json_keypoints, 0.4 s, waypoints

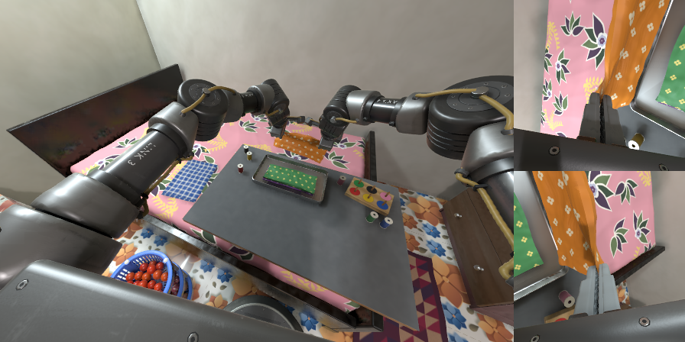R 767 -145 946, 60 -12 -79, 77 -16 61, 2. L 808 44 946, 60 -12 -79, -77 16 -62, 2. Base. Head 12 47. Camera 128 17 1397, 67 15 -73, 21 -98 0
{"right": {"points": [695.4, -130.1, 1040.8, 758.8, -143.3, 939.2, 775.9, -146.9, 952.7]}, "left": {"points": [735.9, 58.5, 1040.4, 799.8, 45.5, 939.1, 817.0, 41.8, 952.8]}, "base": [0.0, 0.0, 0.000], "head": [0.214, 0.818]}

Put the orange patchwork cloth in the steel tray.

{"right": {"points": [677.4, -121.5, 980.6, 736.7, -132.9, 876.2, 755.2, -136.7, 889.8]}, "left": {"points": [716.9, 67.4, 981.1, 777.8, 55.2, 877.9, 793.7, 52.0, 889.6]}}
